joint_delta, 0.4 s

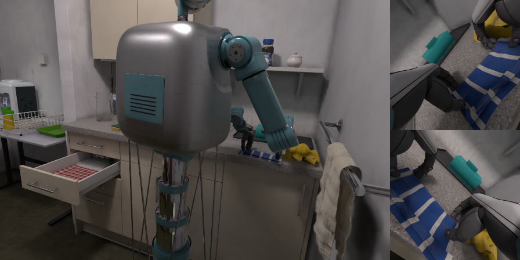R joints 10 28 -15 94 27 -56 4, 474 -278 310, 4 0 -100, 98 21 4, 31, tips 15 24 124, 21 70 126, 4 70 125. L joints 46 -10 -79 59 5 -66 73, 465 -114 310, 3 0 -100, -99 11 -3, 32, tips 14 -23 124, 21 -70 125, 4 -70 125. Torso joints 483. Base. Camera -700 -571 706, 80 55 -25, 57 -82 5

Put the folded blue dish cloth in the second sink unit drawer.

R500499499496500503499498t501501501i500497500m500498501 L498497500492496502505496t501497500i500501500m500502500 B500500500
